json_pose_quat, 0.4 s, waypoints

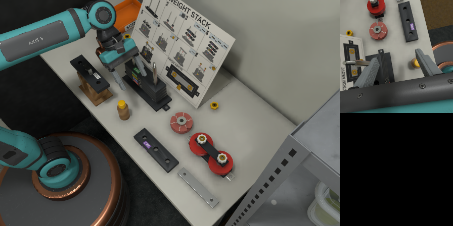R 318 -300 186, -22 -53 -82, -92 38 0, 76. Camera -195 -676 1001, 47 22 -85, 43 -91 0
{"arm": {"position": [0.318, -0.300, 0.186], "rotation": [0.252, 0.529, -0.793, 0.167], "gripper": 0.076}}

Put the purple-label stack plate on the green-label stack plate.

{"arm": {"position": [0.214, -0.398, 0.100], "rotation": [0.189, 0.542, -0.809, 0.125]}}
